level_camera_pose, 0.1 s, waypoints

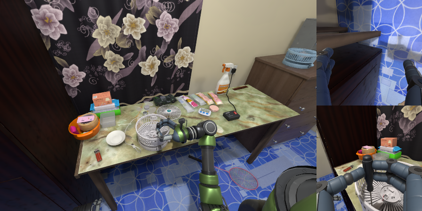R -8 473 451, -94 0 34, 34 0 94, 10, tips 0 -14 128, 12 13 129, -12 12 130. L -318 915 215, -14 87 48, 23 50 -83, 126, tips 0 75 145, 12 -74 147, -12 -74 147. Camera 1354, 0 61 80, 100 0 0
R498618363406500534534500594010t500500500i500500500m500500500 L421729304486587548523550417126t500500500i500500500m500500500

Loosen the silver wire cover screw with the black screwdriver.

R498619363406500533533500594000t500515490i500490495m500490495 L420729304
